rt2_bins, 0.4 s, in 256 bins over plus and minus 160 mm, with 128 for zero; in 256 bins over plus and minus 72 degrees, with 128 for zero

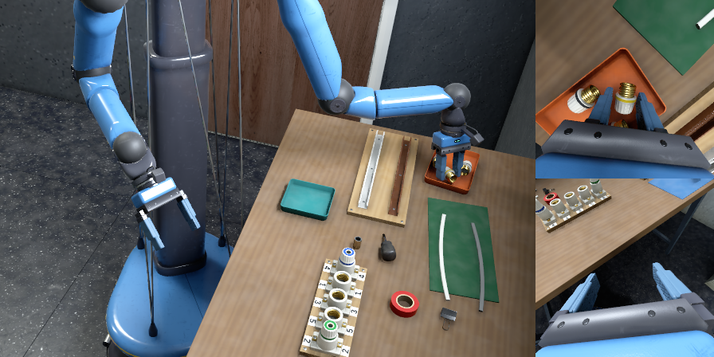R 362 -142 880, 71 28 -65, 40 -92 3, 94. L 291 659 824, 24 2 -97, -2 -100 -2, 42. Base. Camera 1441 -435 1959, -70 33 -63, 37 93 8

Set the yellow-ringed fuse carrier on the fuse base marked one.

0 128 128 128 128 128 128 0 125 127 130 127 86 127 142 128 128 128
